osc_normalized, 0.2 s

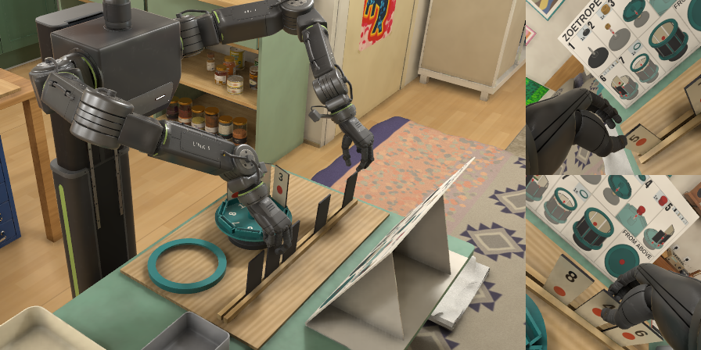R 599 -95 99, 0 0 -100, 100 0 0, 11, tips 12 28 104, 20 52 105, 5 51 105, -9 34 55, -18 33 50. L 597 246 144, 0 -1 -100, -100 -1 0, 18, tips 13 -24 104, 20 -54 105, 6 -54 105, -8 -34 55, -18 -33 50. Base. Camera 1185 -995 943, -48 70 -53, 81 59 4

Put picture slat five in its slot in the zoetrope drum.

[0.000, 0.000, 0.000, 0.000, 0.000, 0.000, 0.88, 0.000, 0.000, 0.000, 0.000, -0.015, 0.000, 0.000, -0.016, 0.002, 0.000, 0.000, 0.000, 0.000, 0.000, 0.000, 0.000, 0.000, 0.000, 0.000, 0.000, 0.000, 0.56, 0.000, 0.000, 0.000, 0.000, 0.000, 0.000, 0.000, 0.000, 0.000, 0.000, 0.000, 0.000, 0.000, 0.000, 0.000, 0.000, 0.000, 0.000]
